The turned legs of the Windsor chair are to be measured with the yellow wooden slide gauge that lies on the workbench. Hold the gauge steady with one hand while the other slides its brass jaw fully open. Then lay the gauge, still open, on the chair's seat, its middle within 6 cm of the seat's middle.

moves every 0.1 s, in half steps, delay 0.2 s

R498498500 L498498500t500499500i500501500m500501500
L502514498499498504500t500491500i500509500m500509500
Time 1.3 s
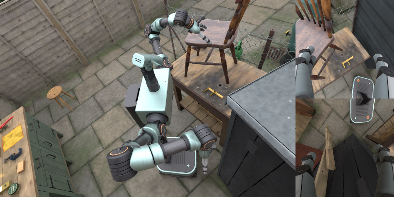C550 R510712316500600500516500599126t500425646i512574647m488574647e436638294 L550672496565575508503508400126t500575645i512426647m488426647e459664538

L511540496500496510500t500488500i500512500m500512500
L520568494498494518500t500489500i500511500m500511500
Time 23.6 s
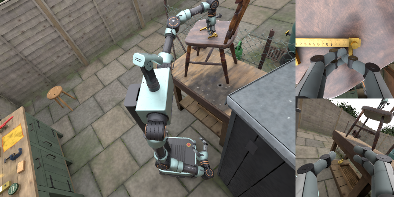C550 R509812374492499600589456507039t500472645i512528647m488527647e446773332 L573715562500600499525499403000t500503642i512494646m488495646e499661533

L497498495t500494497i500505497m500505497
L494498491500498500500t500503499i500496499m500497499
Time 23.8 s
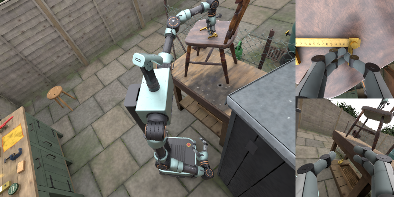C550 R509812374492499600589455507039t500472645i512528647m488527647e446773332 L573715562500600499525499403000t500506645i512494647m488495647e499661533

L492496488t500513501i500487501m500487501
L493496486502498500500t500516501i500485501m500484501
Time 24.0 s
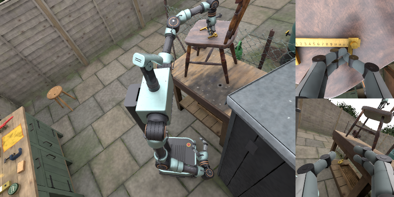C550 R509812374492499600589456507039t500472645i512528647m488527647e446773332 L573715562500600499525499403000t500505644i512497646m488497646e499661533

L493496486502498498500
L493498486i500493500
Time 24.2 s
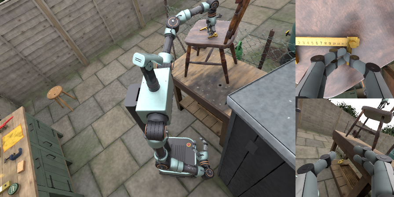C550 R509812374492499600589456507039t500472645i512528647m488527647e446773332 L573715561500600499526499403000t500508644i512493646m488493646e498661533

L494500489500498500500m500497500
L496506491
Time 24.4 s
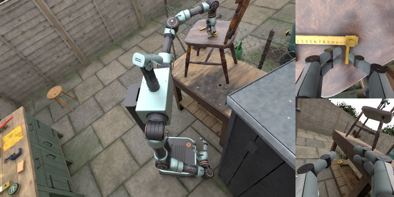C550 R509811374492499600589455507039t500472645i512528647m488527647e446773332 L573715560500600500526500403015t500517645i512485646m488485647e497661534

L495508493500498500500
L497508495
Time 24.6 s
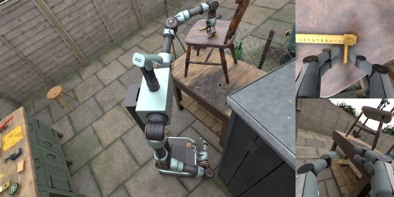C550 R509812374492499600589455507039t500472645i512528647m488527647e446773332 L572715558500600500527500404023t500521645i512481646m488481647e496662535

L496508499
L496510499
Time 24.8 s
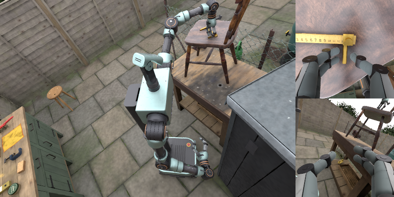C550 R509812374492499600589456507039t500472645i512528647m488527647e446773332 L572717558500600500527500404024t500521645i512481646m488480647e496663535

L496510497
L496508497
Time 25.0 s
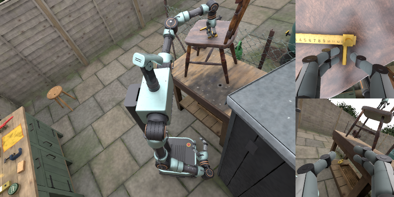C550 R509812374492499600589456507039t500472645i512528647m488527647e446773332 L572718558500600500528500404024t500521645i512481646m488480647e496663535

L496496497
Lt500500501
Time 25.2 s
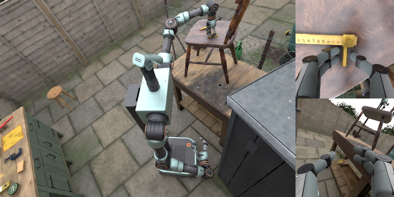C550 R509811374492499600589455507039t500472645i512528647m488527647e446773332 L572719558500600500527500404024t500521645i512481646m488480646e495664536

hold
hold
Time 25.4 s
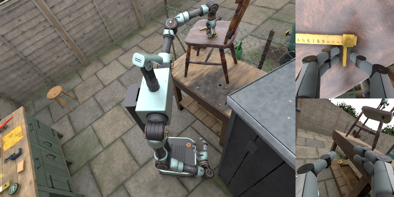C550 R509812374492499600589455507039t500472645i512528647m488527647e446773332 L572719558500600500527500404024t500521645i512481646m488480647e495664536

hold
hold
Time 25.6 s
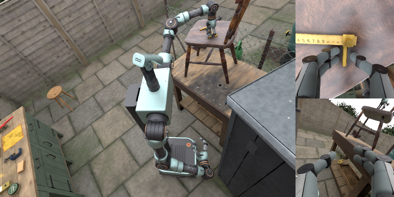C550 R509812374492499600589455507039t500472645i512528647m488527647e446773332 L572719558500600500527500404024t500521646i512481646m488480647e495664536

L496500497t500494500i500505500m500505500
L496502497
Lt500494500m500505500
